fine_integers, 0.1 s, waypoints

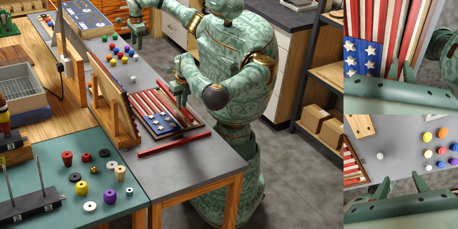R 366 -371 159, 0 0 -100, 0 -100 0, 60. L 347 58 62, 0 -5 -100, -100 -1 0, 15. Base. Camera 1143 1408 1101, -40 -72 -57, -88 47 3
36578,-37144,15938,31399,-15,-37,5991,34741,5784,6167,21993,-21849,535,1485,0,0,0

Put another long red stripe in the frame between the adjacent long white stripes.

36580,-37056,15898,31394,126,-31,5991,34688,5903,4780,21896,-21909,553,0,-12,-20,-3
